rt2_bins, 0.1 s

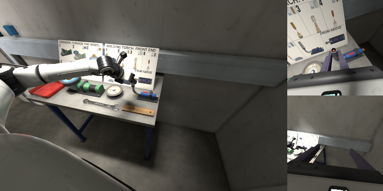R 402 -245 468, 88 37 -29, 37 -93 -9, 128. L 602 323 130, 69 -4 -73, -6 -100 0, 24. Base. Head 25 43. Camera 142 34 511, 66 31 -69, 42 -91 0

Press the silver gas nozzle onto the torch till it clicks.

0 128 128 128 128 128 128 0 128 128 128 128 128 128 254 128 128 128 128 128
